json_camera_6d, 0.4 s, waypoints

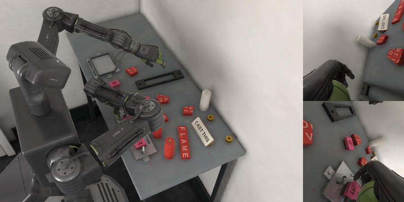R -103 78 1360, 18 87 47, 91 -33 26, 24, tips 15 20 124, 16 73 125, 6 45 63, -10 43 56, -22 42 51. L 28 -166 1463, 45 38 81, -84 -11 52, 33, tips 16 -13 124, 15 -80 125, 6 -43 74, -10 -40 66, -22 -39 60. Base. Camera 1116, 0 -65 -76
{"right": {"position": [-0.103, 0.078, 1.360], "rotation": [-0.382, -0.375, 0.845, 0.907, -0.327, 0.265], "gripper": 0.024, "thumb": [0.015, 0.020, 0.124], "index": [0.016, 0.073, 0.125], "middle": [0.006, 0.045, 0.063], "ring": [-0.010, 0.043, 0.056], "little": [-0.022, 0.042, 0.051]}, "left": {"position": [0.028, -0.166, 1.463], "rotation": [-0.291, 0.918, -0.268, -0.845, -0.115, 0.523], "gripper": 0.033, "thumb": [0.016, -0.013, 0.124], "index": [0.015, -0.080, 0.125], "middle": [0.006, -0.043, 0.074], "ring": [-0.010, -0.040, 0.066], "little": [-0.022, -0.039, 0.060]}, "base": [0.000, 0.000, 0.000]}

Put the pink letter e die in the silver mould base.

{"right": {"position": [-0.103, 0.078, 1.361], "rotation": [-0.383, -0.375, 0.844, 0.907, -0.327, 0.266], "gripper": 0.009, "thumb": [0.018, 0.043, 0.118], "index": [0.018, 0.050, 0.119], "middle": [0.006, 0.045, 0.063], "ring": [-0.011, 0.043, 0.055], "little": [-0.022, 0.042, 0.051]}, "left": {"position": [0.028, -0.166, 1.463], "rotation": [-0.291, 0.918, -0.268, -0.845, -0.115, 0.522], "gripper": 0.089, "thumb": [0.015, 0.011, 0.123], "index": [0.022, -0.104, 0.124], "middle": [0.006, -0.095, 0.125], "ring": [-0.010, -0.040, 0.066], "little": [-0.021, -0.039, 0.060]}, "base": [0.000, 0.000, 0.000]}
